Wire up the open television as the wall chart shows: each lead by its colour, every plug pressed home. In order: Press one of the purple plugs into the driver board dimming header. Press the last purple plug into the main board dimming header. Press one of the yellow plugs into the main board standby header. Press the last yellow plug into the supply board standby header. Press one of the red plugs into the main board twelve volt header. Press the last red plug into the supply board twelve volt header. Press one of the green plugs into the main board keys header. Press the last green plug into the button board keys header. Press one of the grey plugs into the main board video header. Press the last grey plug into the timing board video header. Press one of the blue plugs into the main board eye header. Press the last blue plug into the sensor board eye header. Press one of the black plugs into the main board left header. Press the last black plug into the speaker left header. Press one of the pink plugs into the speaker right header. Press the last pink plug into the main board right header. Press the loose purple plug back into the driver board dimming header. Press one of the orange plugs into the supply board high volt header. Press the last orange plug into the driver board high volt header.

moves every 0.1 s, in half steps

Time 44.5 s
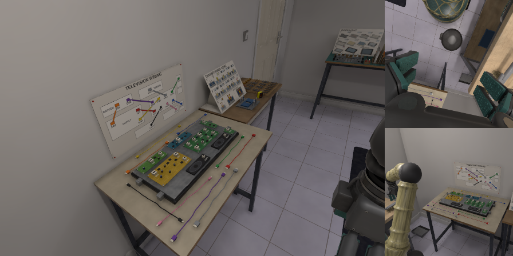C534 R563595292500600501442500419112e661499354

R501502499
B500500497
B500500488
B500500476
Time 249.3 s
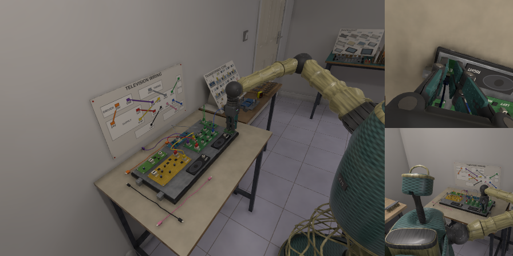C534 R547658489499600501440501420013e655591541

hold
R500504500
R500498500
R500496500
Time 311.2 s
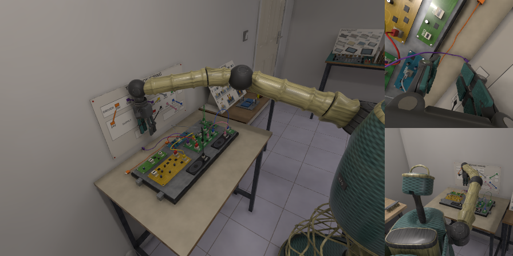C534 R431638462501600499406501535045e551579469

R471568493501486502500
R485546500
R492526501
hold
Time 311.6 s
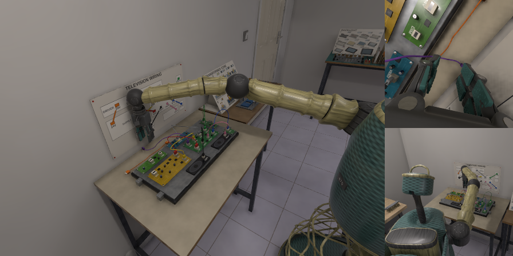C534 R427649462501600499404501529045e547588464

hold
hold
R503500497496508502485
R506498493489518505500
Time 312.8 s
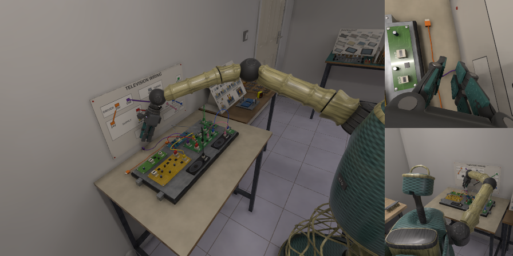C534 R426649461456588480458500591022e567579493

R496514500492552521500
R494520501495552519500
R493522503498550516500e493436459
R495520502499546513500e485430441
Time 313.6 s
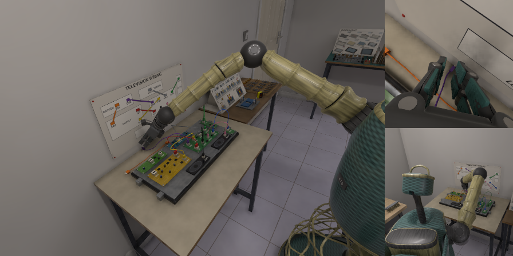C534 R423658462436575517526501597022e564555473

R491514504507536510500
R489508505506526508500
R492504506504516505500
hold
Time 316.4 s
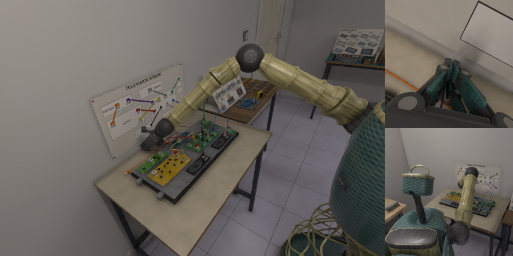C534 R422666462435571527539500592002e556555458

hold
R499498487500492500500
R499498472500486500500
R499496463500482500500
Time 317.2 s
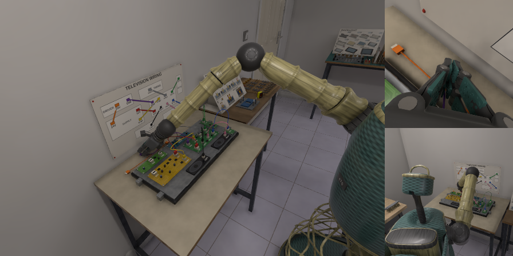C534 R421665451431571514520500598002e557554459

R502502469500482500500
R501506478500488500500
R501510487500494500522
hold
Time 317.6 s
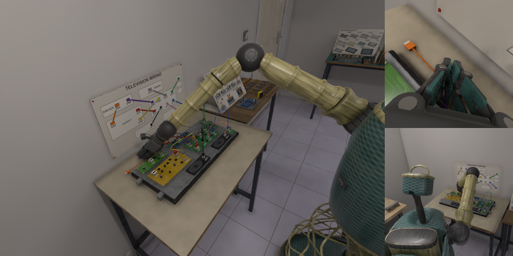C534 R422667446430571507510500599013e557555460

hold
R500498500
R500496500
R497488499e501492493
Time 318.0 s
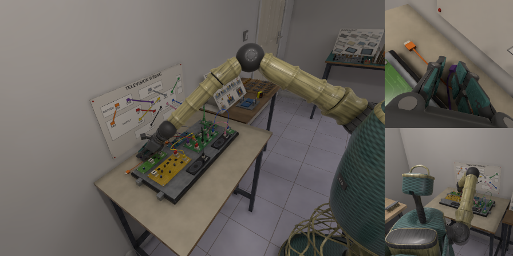C534 R422667446430571507510500599024e557555460

R494478501500500500506e503488492
R492474501500504500500
R489480505500510500500
R482484508500518500500
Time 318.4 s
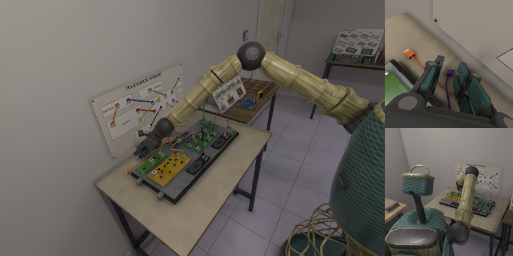C534 R419662447430571511515500599030e557553458

R478486510500522500500
R481488506500520500500
R488492503502516499500
R493494503
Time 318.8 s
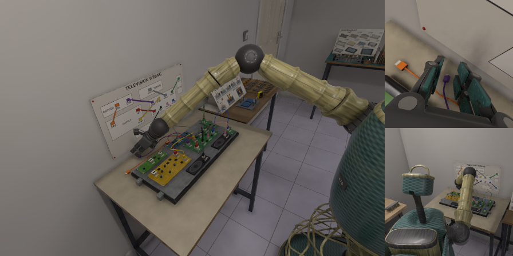C534 R416660448433571520529500596030e555555453

hold
hold
hold
R495502504498510496492
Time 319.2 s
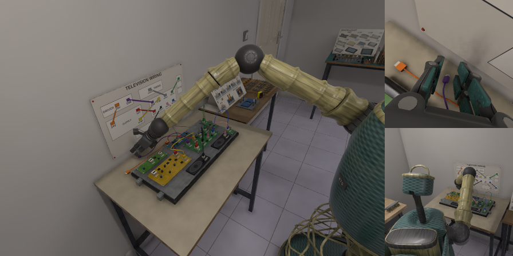C534 R415660448433571521530500595030e554555453

R492506508498518495500
R492516508498516495500
R495522504498512495500
R498524501
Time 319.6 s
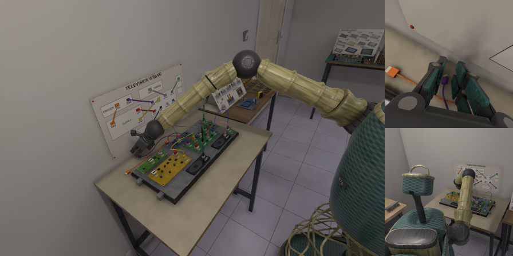C534 R414663450439575526540501592022e552560452

R500522500
R502516499
hold
hold
hold
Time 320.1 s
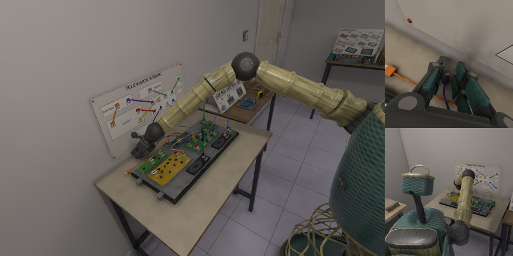C534 R414666450439574526540501592022e551562452

hold
R500500500500502500485
hold
hold
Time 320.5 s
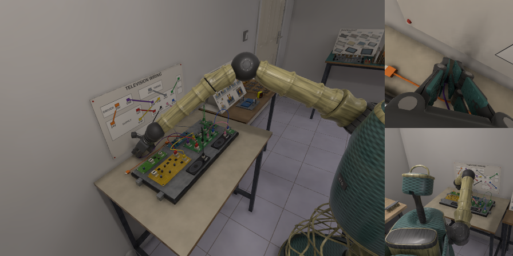C534 R414666450439574527541501591009e550562451

hold
R502496499
R505482498498500496500
R510466498496498491500
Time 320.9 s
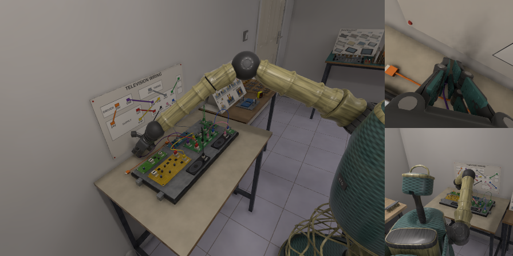C534 R415664450440576526541501591008e551561452

R516450497494498485500
R521442497491496480500
R523446497491486475500
R524456500491476474500
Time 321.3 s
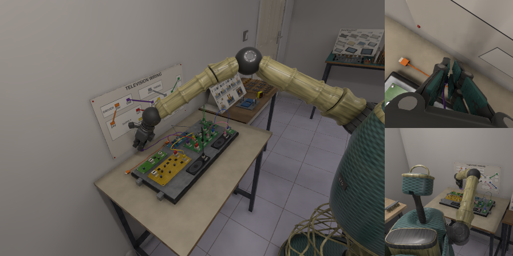C534 R419652449451586518534500594008e556559462

R529466500490466467500
R533472501490458463500
R536472497492452458500
R540470496496448456500
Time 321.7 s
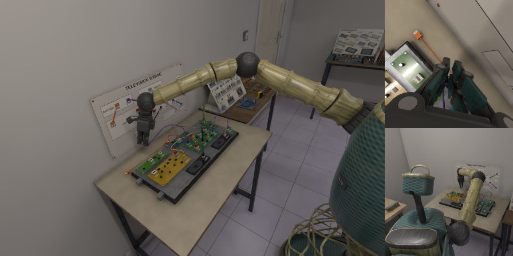C534 R427645449475597501502500600008e557566472

R539476494501450462500
R537484495502454471500
R538494496504452479500
R541504499503446488500
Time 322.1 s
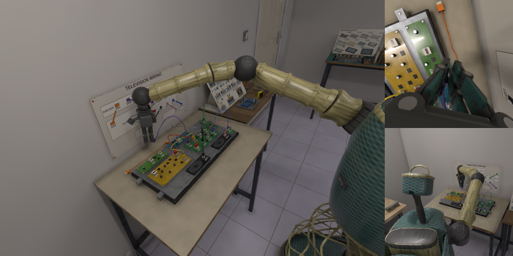C534 R435643448494600498465500594008e556570471

R548510501503438492500e519490529
R551510502504436494500
R546508501504444494500
R538508501502456495500
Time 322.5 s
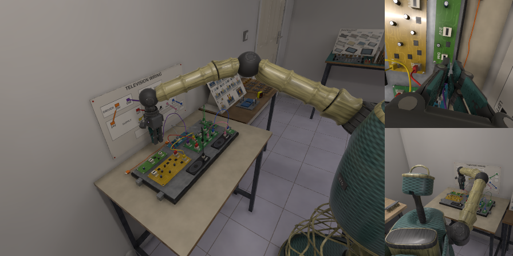C534 R445645449499600500428499570008e561568478

R527518501501470497500
R517528499501480497500
R508534499
R502532499
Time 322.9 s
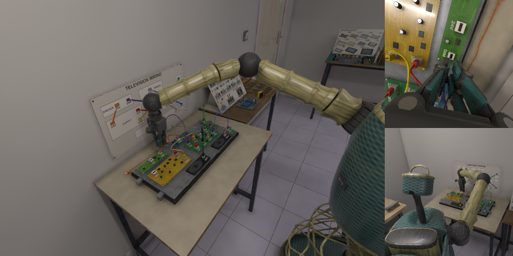C534 R449651449500600500420500560008e562569481

R500520500
hold
hold
hold
hold
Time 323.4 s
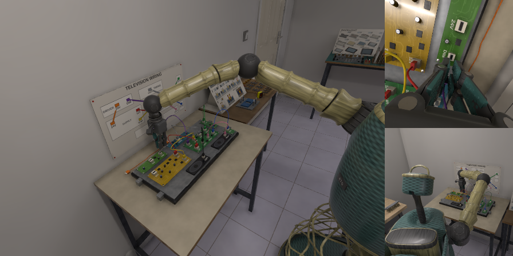C534 R449653449500600500420500560008e562571482

R494508492
R490516483
R487520480
R487520481
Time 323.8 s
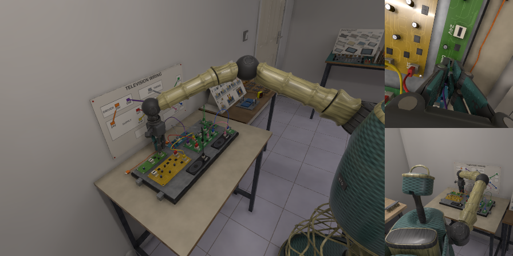C534 R447656446500600500420500560008e559573479

R492514486
R496508491
R497502493
R494500492
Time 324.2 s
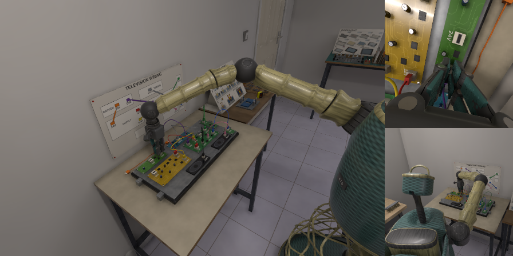C534 R445658444500600500420500560008e558574477

R494496492
R497496493
R497496493
R496498491
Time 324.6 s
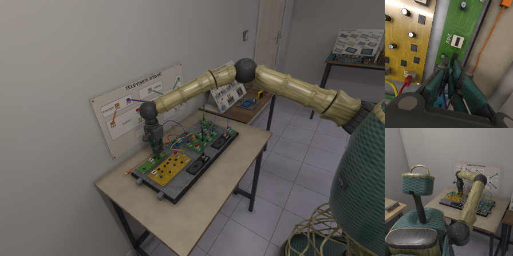C534 R444657443500600500420500560009e557574476

hold
R498500496
hold
hold
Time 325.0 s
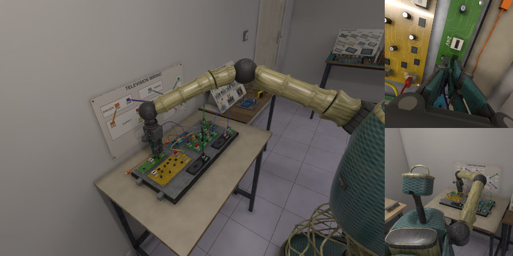C534 R444657442500600500420500560008e556574475

hold
hold
R498500496
R497498497
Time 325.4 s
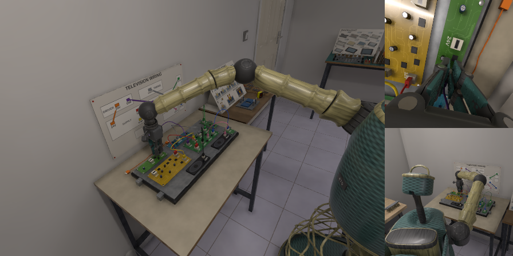C534 R444657442500600500420500560008e556574475

R498490496
R498480496
R494482492
R489492485
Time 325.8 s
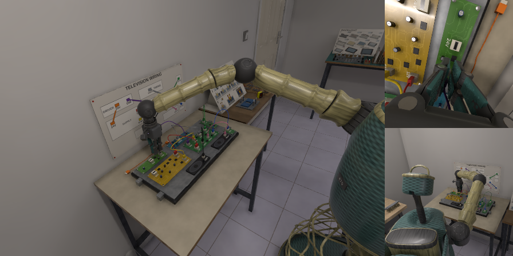C534 R443655441500600500420500560008e556574474

R490502487
R495504493
R499502498
hold
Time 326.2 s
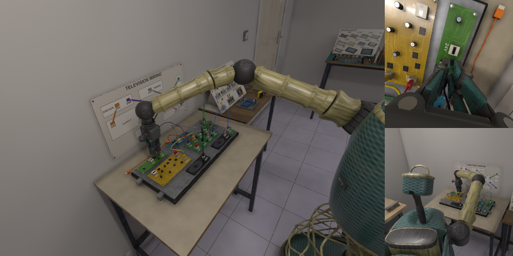C534 R442655439500600500420500560008e555574472

hold
R499504498504498498500
R499506498508500494500
R498508496507500495500
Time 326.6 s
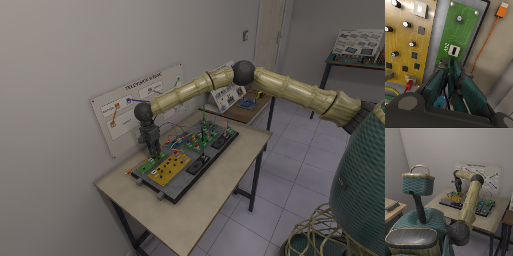C534 R441656439503600504420500560008e553575470

R501508497
R502508499
R500510500
hold
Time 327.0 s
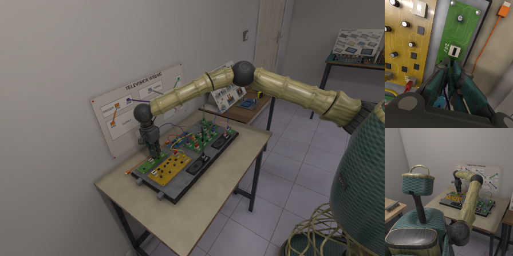C534 R441657439503600504420500560008e553575469

R500510500
hold
hold
R503510501496500502500
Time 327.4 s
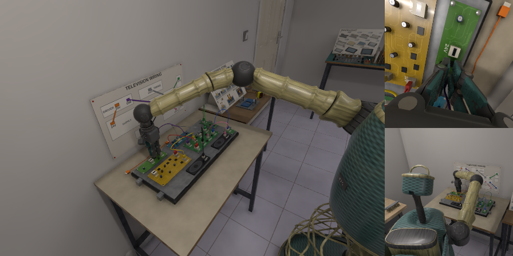C534 R441657439503600504420500560008e553575469

R503512501495500504500
R501518502500500500500
R500520500506500493500
R500520500
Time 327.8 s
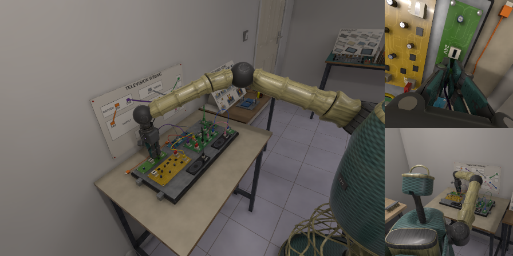C534 R441658438504600506420500560009e552576468

R503514503498500501500
R505510507495500504500
hold
hold
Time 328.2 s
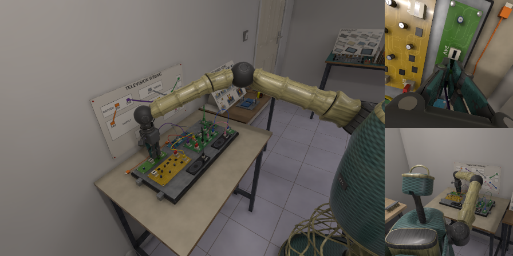C534 R441659438502600504420499560009e552576469

hold
R504504505
R504498505
hold
hold
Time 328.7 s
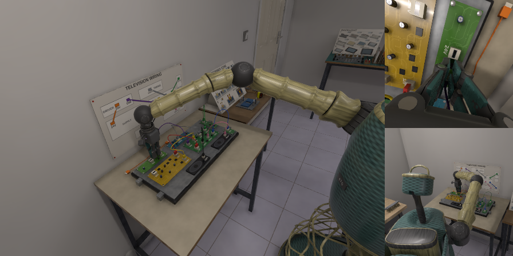C534 R441658438502600504420500560009e553576470

hold
hold
R503496503492502506500
R503492503483502512500
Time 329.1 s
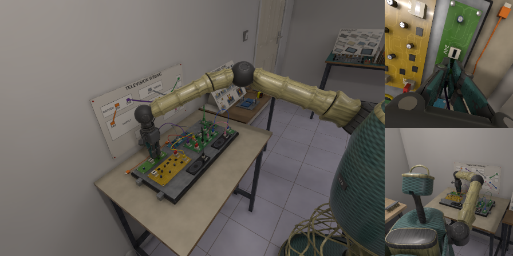C534 R441658439500600501420500560008e554576472

R505492507478500514500
R505492507479500516500
R504494505482500514500
R504496505487500510500
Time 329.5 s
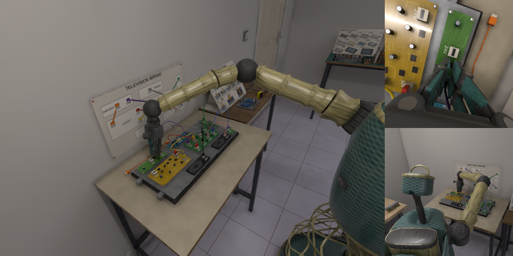C534 R442656440489598486420500560008e561577484

hold
R500500500498500501500
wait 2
R502502499
R502504499
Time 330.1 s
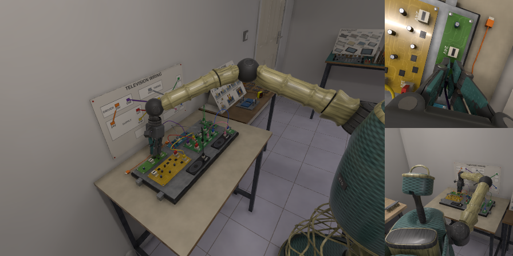C534 R442656440487598483420500560008e562577486

R500506500
R500508500
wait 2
R502510499495500502500
R503512501
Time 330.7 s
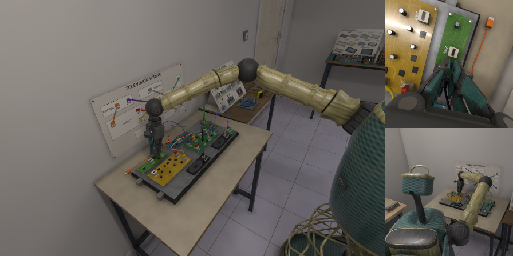C534 R442656440487598483420500560008e563578487

R500516500501500497500
R499522498508500494500
R499522498505500496500e494498487
R503516501496500502495
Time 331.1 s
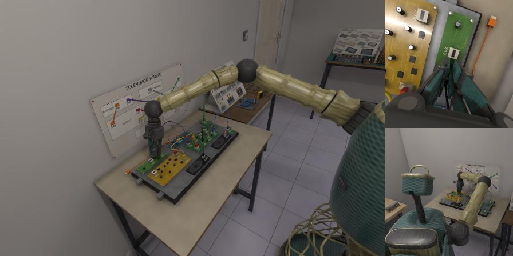C534 R442658439488598485420500560009e561577484

R504510505
hold
hold
hold
